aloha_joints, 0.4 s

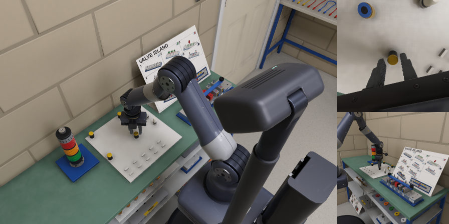R joints -8 46 87 -1 47 56, 524 62 850, 0 -1 -100, -74 -67 0, 31. Torso joints 498. Base. Camera -132 506 1904, 46 -46 -76, -71 -71 0
[-0.137, 0.809, 1.515, -0.012, 0.815, 0.977, 0.28, 0.498, 0.000, 0.000, 0.000]

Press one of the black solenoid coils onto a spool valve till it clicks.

[-0.138, 0.852, 1.520, -0.014, 0.768, 0.972, 0.28, 0.498, 0.000, 0.000, 0.000]
